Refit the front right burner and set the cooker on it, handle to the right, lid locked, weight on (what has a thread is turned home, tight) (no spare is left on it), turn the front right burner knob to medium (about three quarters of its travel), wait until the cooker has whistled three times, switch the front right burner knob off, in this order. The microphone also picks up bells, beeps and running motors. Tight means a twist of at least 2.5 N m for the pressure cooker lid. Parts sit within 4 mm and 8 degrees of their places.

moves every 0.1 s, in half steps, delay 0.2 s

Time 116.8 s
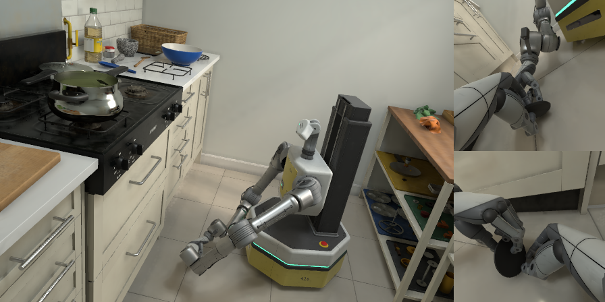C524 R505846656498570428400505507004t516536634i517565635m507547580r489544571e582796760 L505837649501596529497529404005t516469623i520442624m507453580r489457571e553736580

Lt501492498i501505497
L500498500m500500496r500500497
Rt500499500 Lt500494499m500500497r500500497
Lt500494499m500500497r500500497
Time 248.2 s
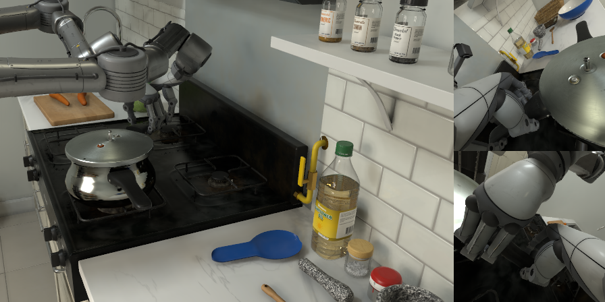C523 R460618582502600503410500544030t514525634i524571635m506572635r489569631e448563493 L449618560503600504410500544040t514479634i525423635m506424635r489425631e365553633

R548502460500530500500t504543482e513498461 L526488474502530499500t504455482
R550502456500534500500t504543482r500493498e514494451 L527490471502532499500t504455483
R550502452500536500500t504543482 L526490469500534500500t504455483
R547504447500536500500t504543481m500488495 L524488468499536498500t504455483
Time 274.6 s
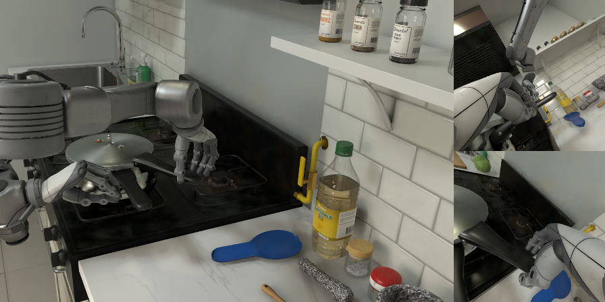C523 R485621496485599502551505586050t513517634i525584635m506584635r488585631e435555398 L446628478588540524461591490000t518455634i525444635m507446635r488445632e346636539

R497498502t501504500i500495500m500495500r500495500 L503500501503492486500
Rt501505500i500495500m500495500r500495500 L501500502501496494500
Ri500495500m500495500r500495500 L502500503502498496500
Rt500501500i500495500m501495500r500495500 L502500503502498496500
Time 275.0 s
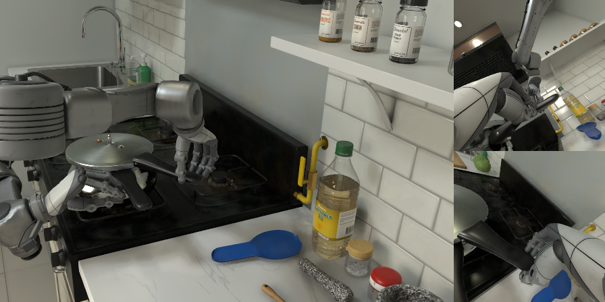C523 R485621497485599502551505586039t514522634i525577635m506577635r488578631e435555398 L447628478591529530472596491000t518455634i525444635m507446635r488445632e348635535

Rt500499500i500495500m501495500r500495500 L502498503r500499500e512490500
Ri500495500m500499500r500495500 L503498505501500497500e514486503
Rt501510498i499496499m500498499r500495500 L502498503501500497500t500496499i499503499e510488501
Rt503529492i498488496m499494497 Lt500496499
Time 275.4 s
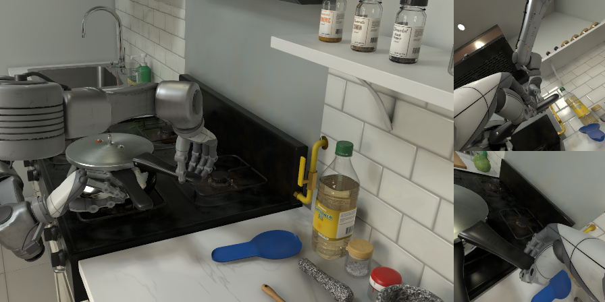C523 R485621497485599502551505586035t514522634i525572636m507573636r488572631e435555398 L448628478591527531475596492000t518455634i525444635m507446635r489447630e350634535

Rt505543484i497479492m500489496
Rt505544482i498476491m500487495r500493498 Lt501497499
Rt505544481i498475490m500485494r500492497
Rt505544481i497474490
R496498500t505544481
Rt505544481
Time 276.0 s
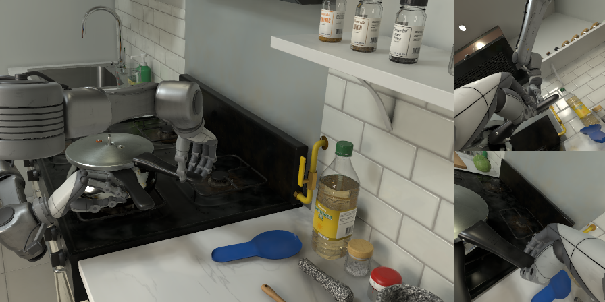C523 R485621497485599502551506586029t515527634i525572635m507572635r488569631e435555398 L449628479591526532475596492000t518455634i525444635m507446635r489446630e350633535

Rt505544481
Rt505544481m499485495
R497498502t505544481 L498498501
R498500504t505544481
Rt505544481
Rt504544481 L499498503
Rt504544481
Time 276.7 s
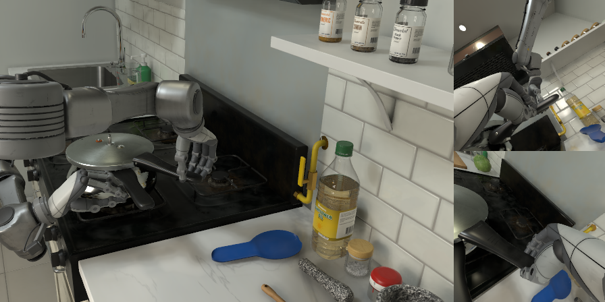C523 R485621497485599502550506586029t515526634i524571635m507572635r488569631e436555399 L449628479591526532475596492000t518455634i525444635m507446635r489446631e350633535

Rt504544481
R496500498t504544481
R494500494502504499500t504544481
R492500491502506499500t504544481
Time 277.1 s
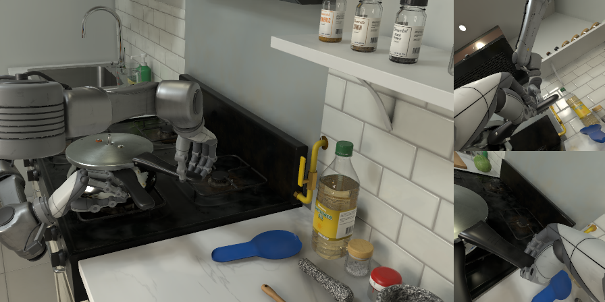C523 R485621497485599502550506586029t515526634i524571635m507572635r488569631e435555399 L449628479591526532475596492000t518455634i525444635m507446635r489446631e350633535

R491500489499506498500t504544481m499485494
R491500489499506498500t504544481i498475490
R491500489500506500500t504544481
R492500488500506500500t504544481
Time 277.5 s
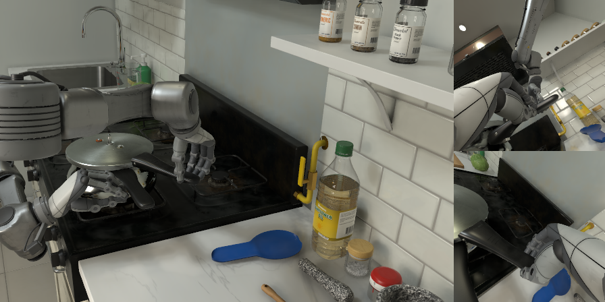C523 R483621495486599503554505584029t515526634i524571635m506572635r488569631e435555396 L449628479591526532475596492000t518455634i525444635m507446635r489446631e350633535

R491500489500506500500t503544481
R491500489500506500500t503544481
R491500489500506500500t503544481
R491500489501506497500t503544481
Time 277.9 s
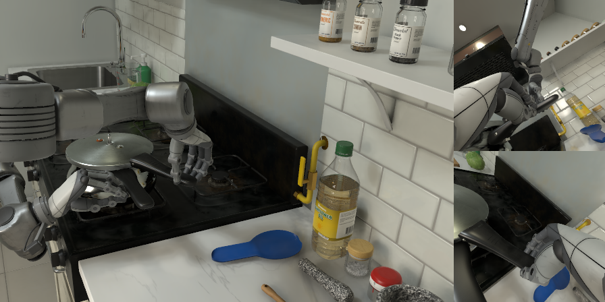C523 R482621493485599504557506582029t515526634i525571635m506572635r488569631e434554393 L449628479591526532475596492000t518455634i525444635m507446635r489446630e350633535

R491498489501506497500t503544481
R491500489500506500500t503544481
R491500489500506500500t503544481
R491500489500506500500t503544481
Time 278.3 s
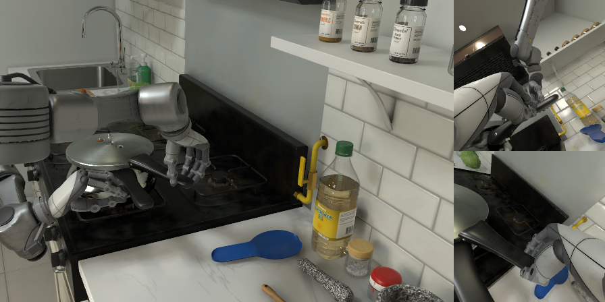C523 R481621491486599504560505580029t515526634i525571635m506572635r488569631e433554390 L449628479591526532475596492000t518455634i525444635m507446635r489447630e350633535

R491500489500506500500t503544481
R489500490500506500500t502544481 Li500503499
R489500490500506500500t502544481
R489500490499506498500t502544481
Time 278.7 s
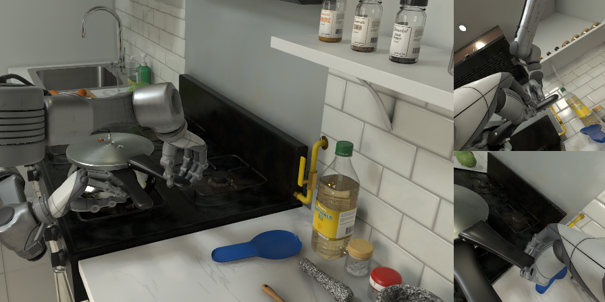C523 R479621489486599505564505577029t515526634i525571635m506572635r488569631e432554388 L449628479591526532475596492000t518455634i525444635m507446635r489447630e350633535

R489500490499506498500t502544481
R488500489500506500500t502544481
R488500489500506500500t502544481
R489500490t502543481
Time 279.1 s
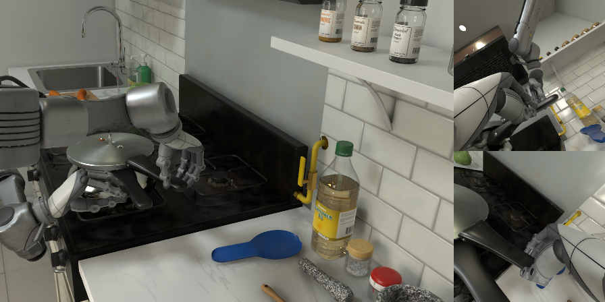C523 R477621487486599505567505574029t515527634i525572635m506572635r488569631e432553385 L449628479591526532475596492000t518455634i526445635m507447634r489447630e350633535

R487500491500504500500t502543481e498492497
R487500491500506500500t502543481e497492495
R487498491500506500500t501543482e496500490
R486498490500506500500t501543482
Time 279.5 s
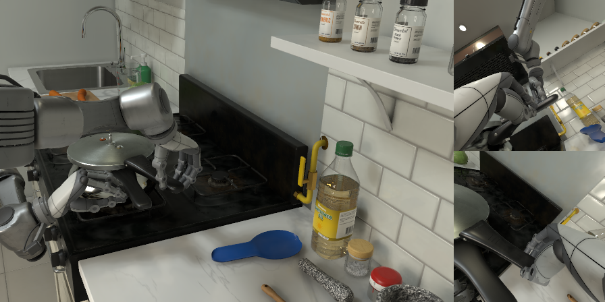C523 R475621485486599506570505571029t515527634i525572635m506572635r488569631e431552383 L448628479591526532475596491000t518455634i526445635m506447634r489447630e350634535

R487500491500506500500t501543482 Lt500496499i499503499
R487498491500506500500t501543482 Lt500496499
R486498493499506498500t501543482 Lt500496499
R486498493499506498500t501543482 Lt500496499
